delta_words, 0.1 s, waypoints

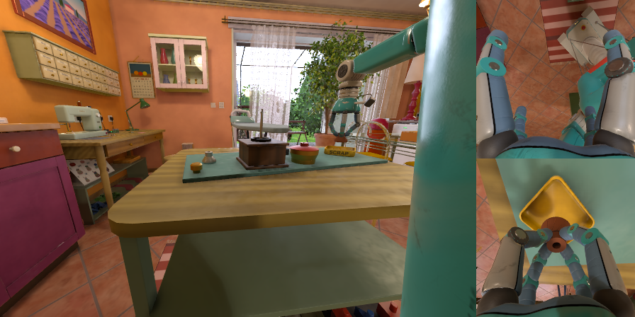R 394 53 608, 1 100 1, -84 0 55, 16, tips 0 -14 122, 16 0 123, 0 15 123, -14 0 123. L -294 -283 82, 0 100 0, 71 0 71, 126, tips 0 73 123, 73 0 123, 0 -73 123, -73 0 123. Base. Head -45 14. Camera 924, 0 24 97, 100 0 0

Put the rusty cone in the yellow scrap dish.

R left 2 down 26 near 5 tipaway 0 close 14t500520487i467502476m500467475r533502475 L down 1 near 1 B500500500 E504498
